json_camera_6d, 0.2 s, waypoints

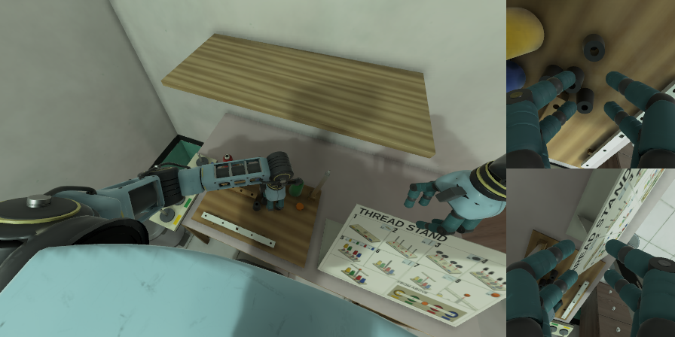R 380 98 404, 0 53 84, 11 84 -53, 29, tips 19 -23 131, 19 23 131, -19 23 131, -19 -23 131. L 69 116 682, -1 54 84, 18 83 -53, 30, tips 19 23 131, 19 -23 131, -19 -23 131, -19 23 131. Base. Head 18 58. Camera 730, 0 -53 -85
{"right": {"position": [0.380, 0.098, 0.404], "rotation": [0.994, -0.095, 0.055, 0.110, 0.840, -0.532], "gripper": 0.029, "thumb": [0.019, -0.023, 0.131], "index": [0.019, 0.023, 0.131], "middle": [-0.019, 0.023, 0.131], "ring": [-0.019, -0.023, 0.131]}, "left": {"position": [0.069, 0.116, 0.682], "rotation": [0.983, -0.149, 0.106, 0.183, 0.830, -0.527], "gripper": 0.030, "thumb": [0.019, 0.023, 0.131], "index": [0.019, -0.023, 0.131], "middle": [-0.019, -0.023, 0.131], "ring": [-0.019, 0.023, 0.131]}, "base": [0.000, 0.000, 0.000], "head": [0.313, 1.011]}

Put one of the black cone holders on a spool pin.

{"right": {"position": [0.380, 0.098, 0.404], "rotation": [0.994, -0.099, 0.054, 0.113, 0.841, -0.529], "gripper": 0.030, "thumb": [0.019, -0.023, 0.131], "index": [0.019, 0.023, 0.131], "middle": [-0.019, 0.023, 0.131], "ring": [-0.019, -0.022, 0.131]}, "left": {"position": [0.105, 0.123, 0.697], "rotation": [0.999, -0.044, 0.020, 0.048, 0.847, -0.530], "gripper": 0.030, "thumb": [0.019, 0.023, 0.132], "index": [0.019, -0.024, 0.131], "middle": [-0.019, -0.024, 0.131], "ring": [-0.019, 0.023, 0.131]}, "base": [0.000, 0.000, 0.000], "head": [0.310, 1.011]}
